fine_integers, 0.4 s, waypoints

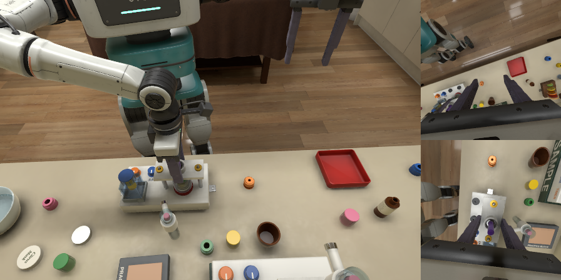R 457 11 147, 0 0 -100, 98 -22 0, 57. L 379 361 364, 0 0 -100, 40 92 0, 75. Base. Camera 819 29 663, -64 13 -76, 24 97 -4
45679,1069,14741,-24465,-19662,-10,5728,37856,36110,36407,6345,30741,10,7474,0,0,0

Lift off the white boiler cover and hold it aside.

45661,1095,16994,-24413,-19744,-29,5142,38732,32269,35808,6267,30744,-149,7474,-50,6,-4
